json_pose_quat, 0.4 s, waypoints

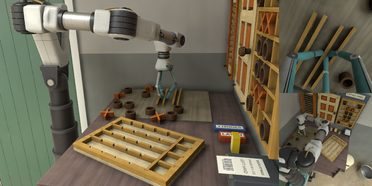R 535 80 25, 0 0 -100, -100 5 0, 7, tips 0 -13 199, 6 5 198, -7 5 198. Base. Camera 600 -1120 458, -15 93 -32, 99 14 -4
{"arm": {"position": [0.535, 0.080, 0.025], "rotation": [0.001, 0.689, -0.725, 0.001], "gripper": 0.007, "thumb": [0.000, -0.013, 0.199], "index": [0.006, 0.005, 0.198], "middle": [-0.007, 0.005, 0.198]}, "base": [0.000, 0.000, 0.000]}

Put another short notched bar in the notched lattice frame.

{"arm": {"position": [0.535, 0.079, 0.041], "gripper": 0.000, "thumb": [0.000, -0.001, 0.195], "index": [0.000, -0.003, 0.195], "middle": [0.000, -0.003, 0.194]}}
